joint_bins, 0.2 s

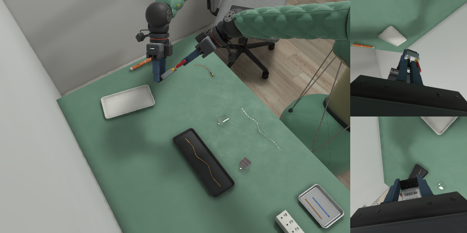R joints 93 48 -85 85 -75 63 84, 955 -246 240, 32 51 -80, -65 -50 -57, 43. L joints 129 4 -125 96 -112 43 -128, 862 -217 296, 74 -25 -62, 62 59 51, 9. Torso joints 538. Camera 1210 408 1070, -23 -49 -84, -88 48 -4

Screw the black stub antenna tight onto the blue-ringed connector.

128 128 128 128 128 128 128 76 140 118 112 128 132 112 53 13 128
